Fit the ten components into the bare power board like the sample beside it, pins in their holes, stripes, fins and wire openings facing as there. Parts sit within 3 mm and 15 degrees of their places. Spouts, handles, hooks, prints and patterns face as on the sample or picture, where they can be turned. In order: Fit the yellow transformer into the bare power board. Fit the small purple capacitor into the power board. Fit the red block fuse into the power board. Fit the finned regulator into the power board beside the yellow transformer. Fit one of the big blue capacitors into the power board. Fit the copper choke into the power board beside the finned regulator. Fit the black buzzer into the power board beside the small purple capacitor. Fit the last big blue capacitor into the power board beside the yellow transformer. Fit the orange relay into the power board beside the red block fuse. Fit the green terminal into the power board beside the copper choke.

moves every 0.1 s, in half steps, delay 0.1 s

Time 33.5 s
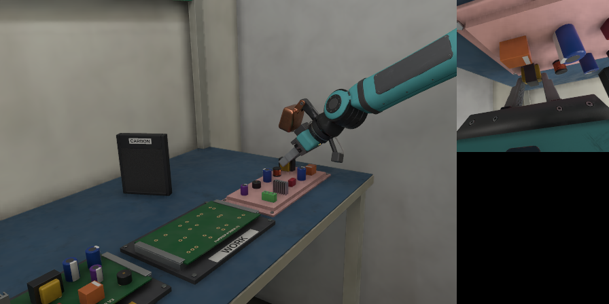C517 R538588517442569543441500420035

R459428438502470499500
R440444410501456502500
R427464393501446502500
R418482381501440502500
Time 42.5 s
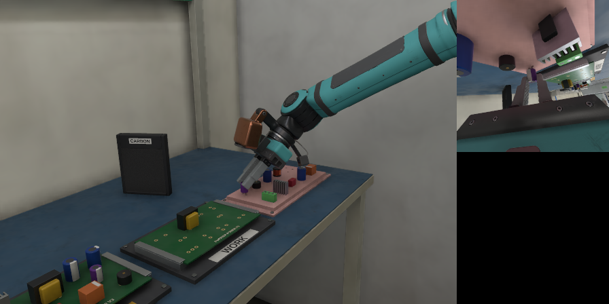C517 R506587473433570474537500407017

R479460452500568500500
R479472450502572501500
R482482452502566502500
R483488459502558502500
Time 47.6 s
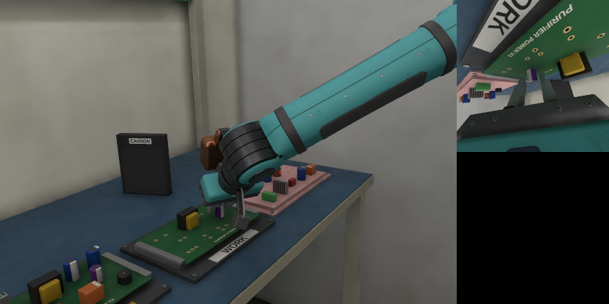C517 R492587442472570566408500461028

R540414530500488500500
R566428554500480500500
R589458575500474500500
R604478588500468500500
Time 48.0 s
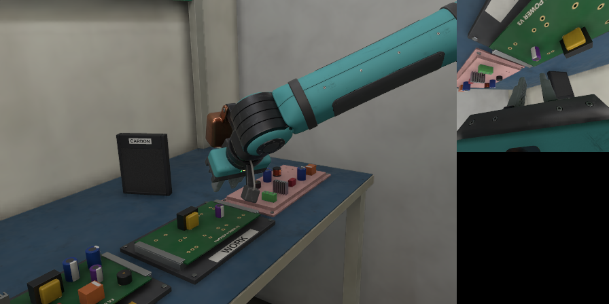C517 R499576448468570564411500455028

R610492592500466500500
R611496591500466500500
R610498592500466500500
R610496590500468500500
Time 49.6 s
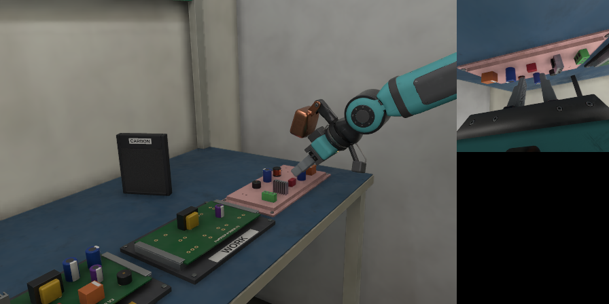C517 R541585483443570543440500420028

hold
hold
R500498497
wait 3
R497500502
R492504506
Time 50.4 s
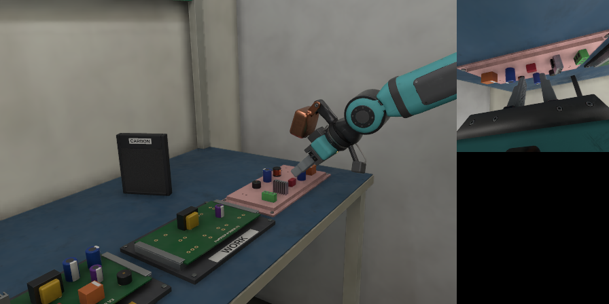C517 R541585483443570543440500420028

R486514511
R481522514
R481528514
R485528514
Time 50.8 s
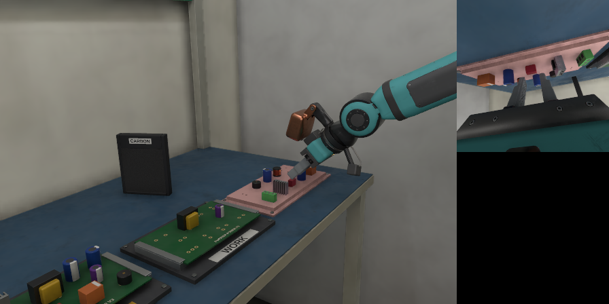C517 R538588485443570543440500420028

R493524508
R497518502
R500510500
hold
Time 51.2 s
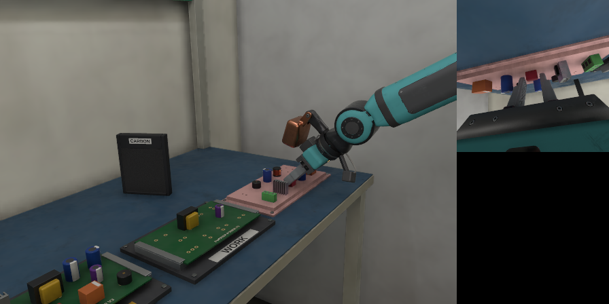C517 R537592486443570543440500420028

hold
hold
R502498499500500500493
hold
hold
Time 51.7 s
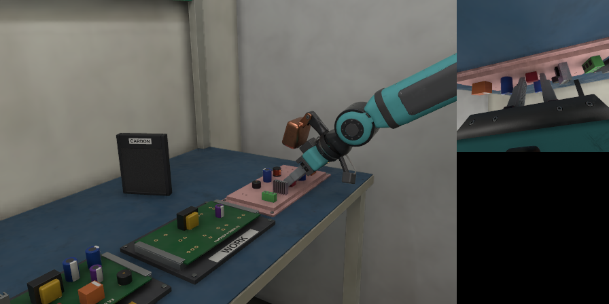C517 R537592486443570543440500420022

R502498499500500500493
hold
R502498499500500500493
R502496499500500500504
R502484499
R499468496500498500500
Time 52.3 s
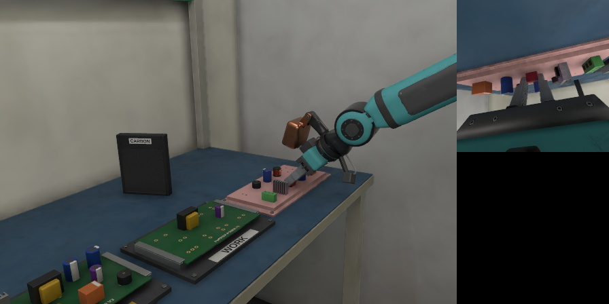C517 R537592486443570543440500420022

R490446483500490500500
R476430468500478500500
R457432442500462500500
R440444420498446501500
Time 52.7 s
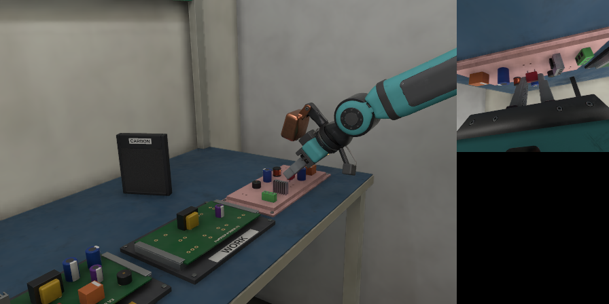C517 R535584484441571539445501416022

R427460400498436501500
R421472390499430503500
R419482386499426503500
R417490385499424502500
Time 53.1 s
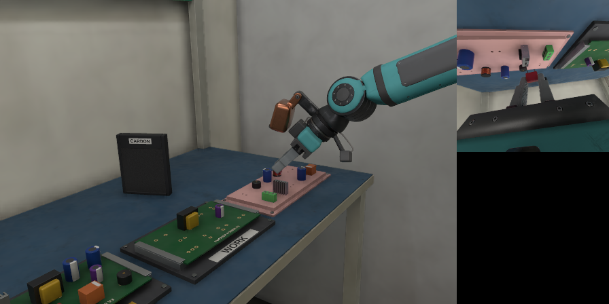C517 R523578469432571517476501403022

R416494384498424502500
R418496383498424502500
R418498382498424502500
R420498383498424502500
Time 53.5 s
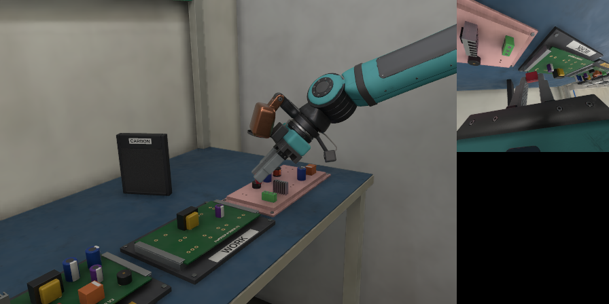C517 R510577450430571488517501402022

R420502385498426501500
R423506387497426501500
R428514394498430499500
R434520403498436499500
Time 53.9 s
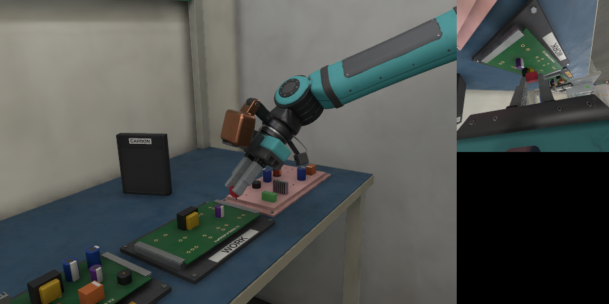C517 R497578432440570461555501417022

R446528418500448500500
R459536437499458502500
R473536459499472501500
R486532478
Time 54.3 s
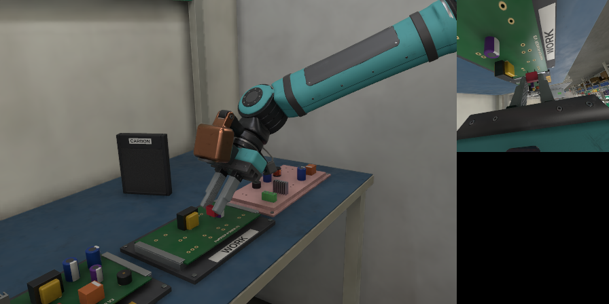C517 R488583419454570446577501436022

R494520489
hold
R502502499
hold
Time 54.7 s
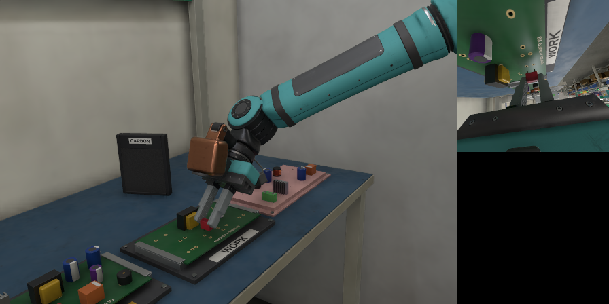C517 R487586417456570443579500439022

hold
hold
R503502500502500499500
R504508502
R504514502
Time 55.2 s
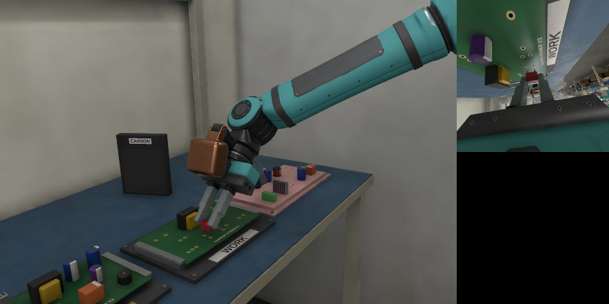C517 R487587418457570444579500439022

R503518500502500499500
R500518500
R502516499
hold
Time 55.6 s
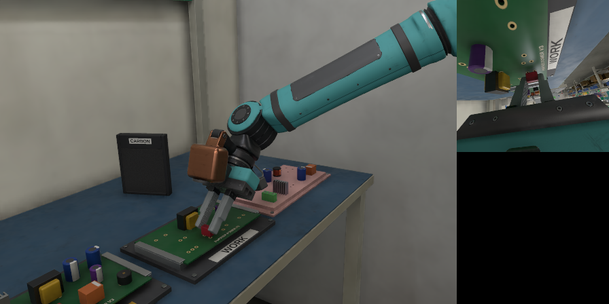C517 R487590418457571444579500439022

R503504500
hold
hold
R502504499502500499519
hold
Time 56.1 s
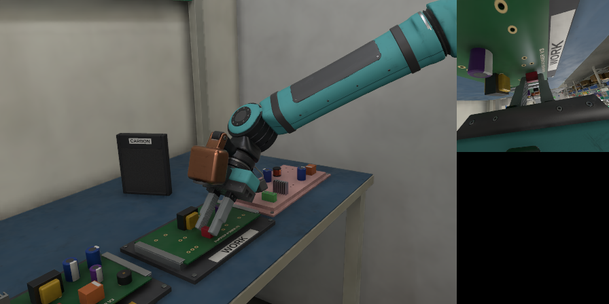C517 R487590418457571444579500439022

hold
hold
R504488502
R502476503
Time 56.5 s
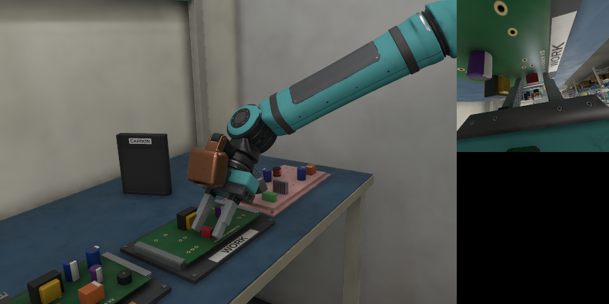C517 R487591418457571444579500439041

R513458517
R530442540
R553440565
R569448586
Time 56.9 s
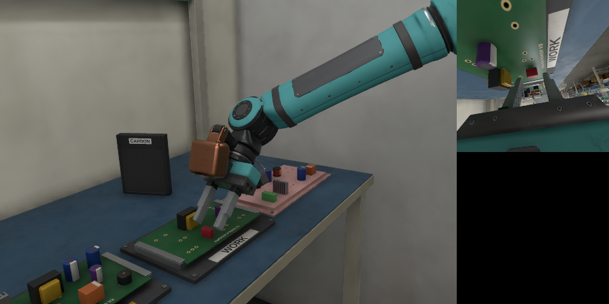C517 R489585421457571444579500439041

R579464600498500501500
R583478608
R585488611
R585494611
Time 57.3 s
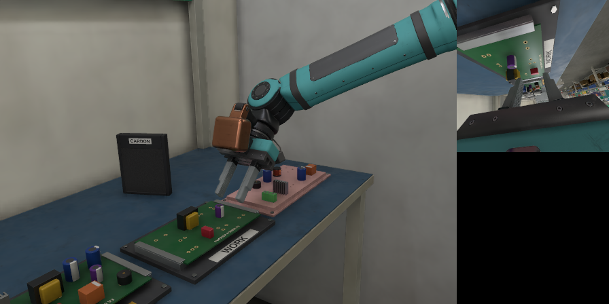C517 R501579437457570444579500439041

R587498610
R587500610
R587500610
R587502610
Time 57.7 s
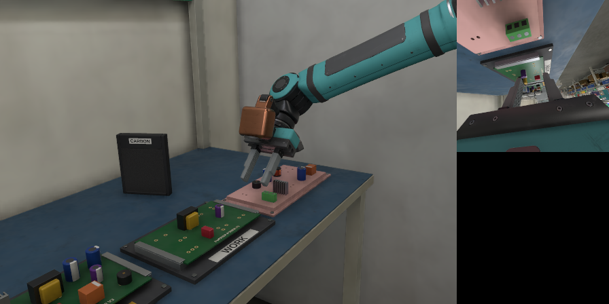C517 R515579455456570444579500439041

R580506605
R572510594
R556512573
R539514548
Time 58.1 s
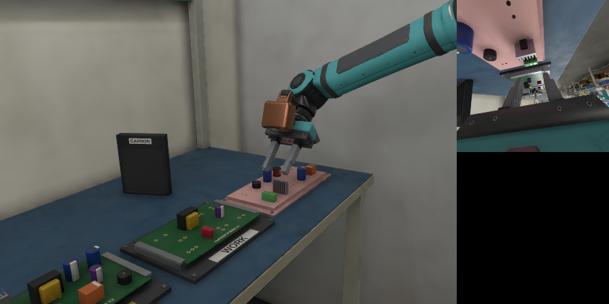C517 R528580472456570444579500439041

R524512527
hold
hold
hold
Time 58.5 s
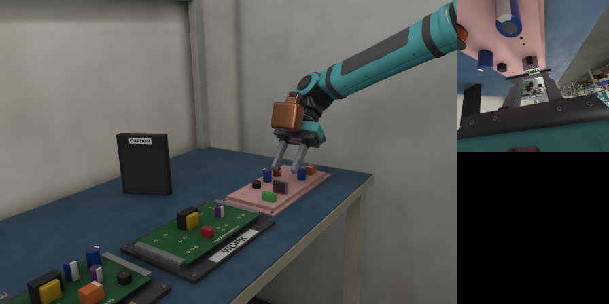C517 R531582477457570444579500439041

hold
R498502494
R494506489
R489514483500498500500
R486522478
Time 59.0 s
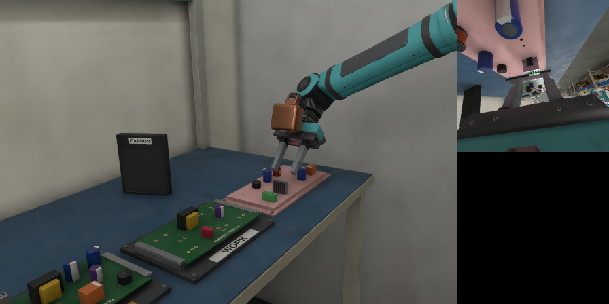C517 R531583476457571444579500439041

R487528480
R488530484
R493524490
R498518494
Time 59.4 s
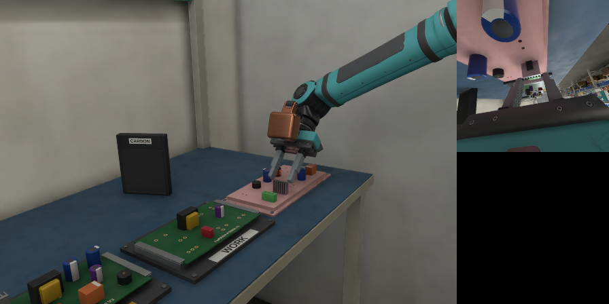C517 R528588473457570443580500440041

R500510497
hold
hold
hold
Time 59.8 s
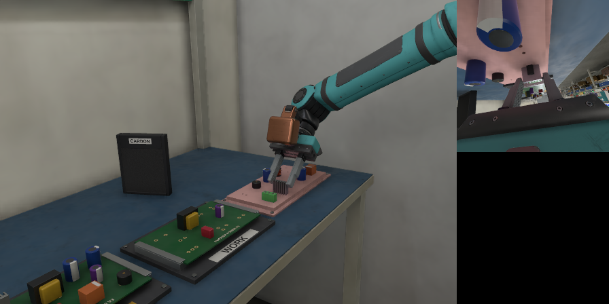C517 R528589473457570443580500440041

hold
R500498497500500500493
hold
R500498497500500500493
hold
